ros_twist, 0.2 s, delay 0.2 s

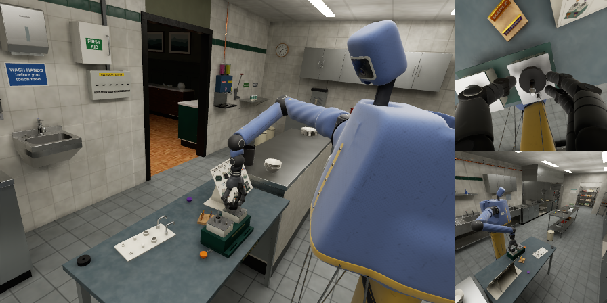R 564 -351 172, -1 0 -100, -55 -83 1, 57, tips 0 -41 177, 15 39 178, -15 39 178. Base. Camera 250 842 921, 28 -90 -34, -94 -32 8

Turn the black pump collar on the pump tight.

twist: {linear: {x: -0.003, y: -0.001, z: 0.000}, angular: {x: 0.00, y: 0.00, z: 1.81}}
gripper: {position: 0.057}
thumb: {thumb_x: 0.000, thumb_y: 0.000, thumb_z: 0.000}
index: {index_x: 0.000, index_y: 0.000, index_z: 0.000}
middle: {middle_x: 0.000, middle_y: 0.000, middle_z: 0.000}
cmd_vel: {linear: {x: 0.000, y: 0.000}, angular: {z: 0.00}}
